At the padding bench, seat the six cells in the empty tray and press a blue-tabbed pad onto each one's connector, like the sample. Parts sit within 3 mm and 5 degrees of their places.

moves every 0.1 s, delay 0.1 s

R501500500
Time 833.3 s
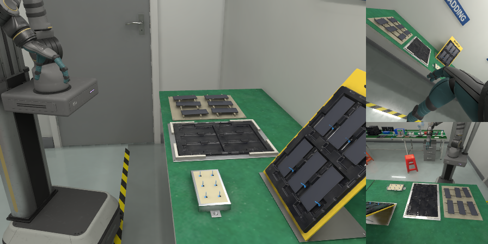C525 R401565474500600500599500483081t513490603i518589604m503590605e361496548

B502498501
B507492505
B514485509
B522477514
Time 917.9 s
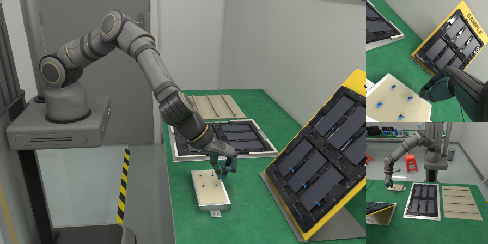C525 R528608412506600500600494497000t513533605i514543605m505537560e458529465

R522500574500500500500e499483542
R522500575
R522500575
R522499575
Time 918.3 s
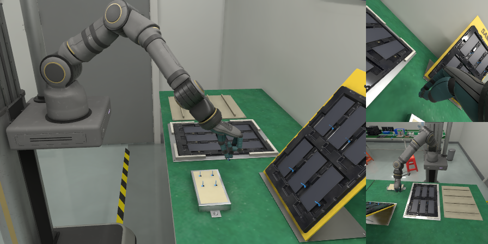C525 R535608438506600500600494497000t513533605i514543605m505537560e457522479

R522500574
R522502573
R520507568e501507534
R518511560
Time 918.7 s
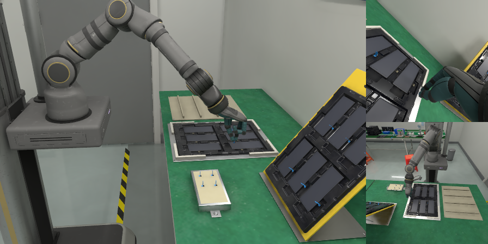C525 R543608464506600500600494497000t513533605i514543605m505537560e456520491

R513513544
R509511529
R504507515
hold
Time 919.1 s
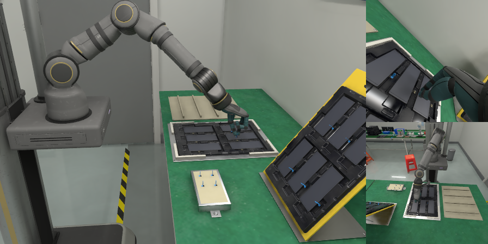C525 R547612479505600500600495497000t513533605i514543605m505537560e457524500

hold
hold
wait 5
R500500499
hold
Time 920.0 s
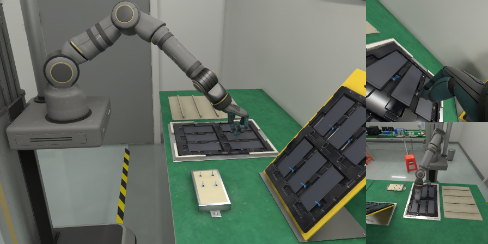C525 R548613480506600500600494497000t513533605i514543605m505537560e457524500

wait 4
R501504499
R502508499
R503510499
R502508500
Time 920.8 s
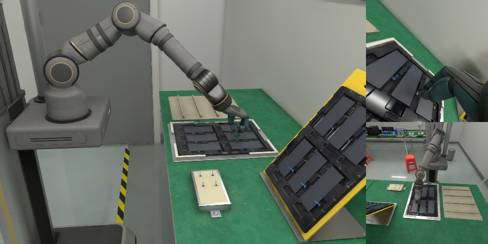C525 R548614480506600500600494497000t513533605i514543605m505537560e458525500

R501505500
hold
hold
hold
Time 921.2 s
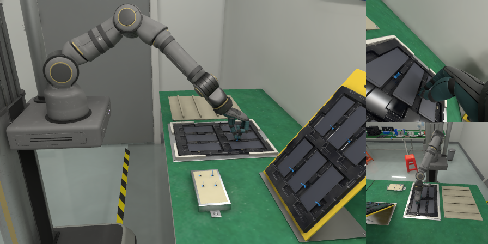C525 R548616480506600500600494497000t513533605i514543606m505537560e459526499

hold
R500499500t501502499
Rt500499500
Ri500501500
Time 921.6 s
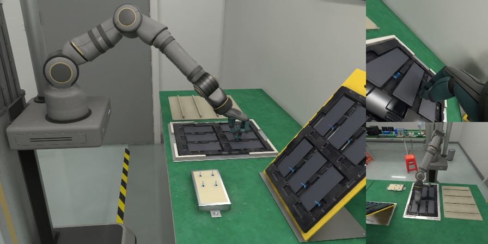C525 R548616480506600500600494497000t513533605i514543606m505537560e459526499

Rt500498500i500502500
Rt500498500i499503501
Rt500497500i499505501
Rt500493500i498513500m500500501
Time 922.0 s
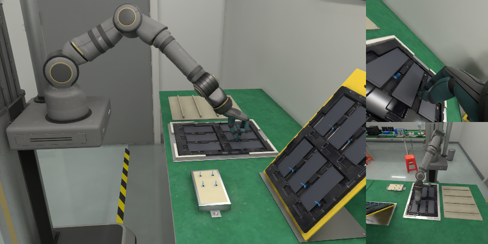C525 R548616480506600500600494497000t512531605i514543606m505537560e459526500

Rt500496500i499509500m500500502
Ri499506499
hold
Rm500500501
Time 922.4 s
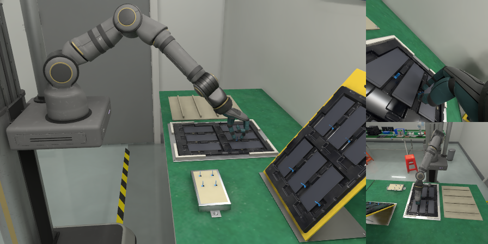C525 R548616480506600500600494497006t512526605i513552605m505537562e459526500

hold
R500498499t500501500
R500495499
R500491499i500499500
R500488500
R498486497
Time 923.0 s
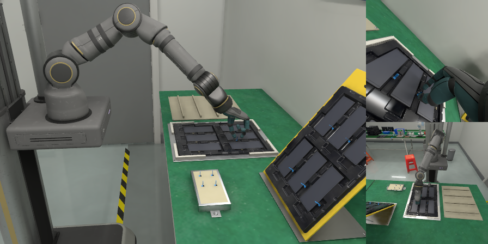C525 R548615480506600500600494497005t513527605i513552605m505537562e458526500

R496483492
R491484480
R484488467
R477492453e494486479
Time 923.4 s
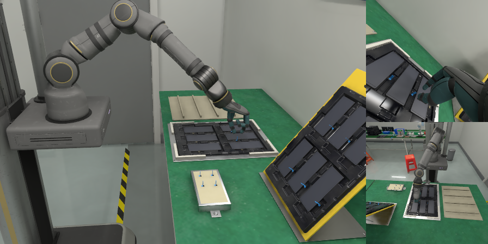C525 R547609478506600500600494497004t513527605i513551605m505537562e456523499

R472496444
R470498437
R469500435
R468500434
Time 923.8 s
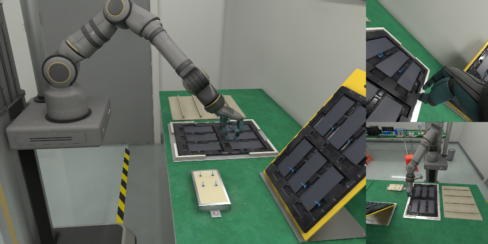C525 R538607459506600500600494497004t513527605i513551605m505537562e454518491

R468500435
R468500435
R468500435
R469500438
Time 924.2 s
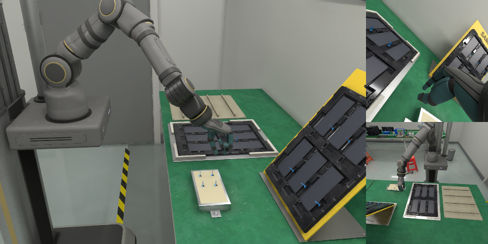C525 R527607436506600500600494497004t513527605i513551605m505537562e453517479

R472500443e502511474
R478500454
R485500468
R491500481
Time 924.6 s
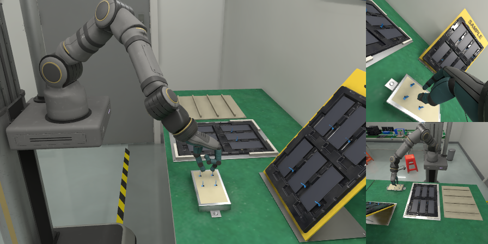C525 R517608416506600500600494497004t513527605i513551605m505537562e454521470

R496499491499500500500
hold
hold
hold
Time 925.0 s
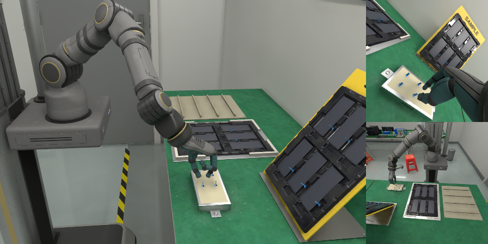C525 R515608411506600500600494497004t513527605i513551605m505537562e454522467

hold
R500500500
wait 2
R500507501t500506500i500495500
R500514502
R500517502501499501500t500506500i501494500
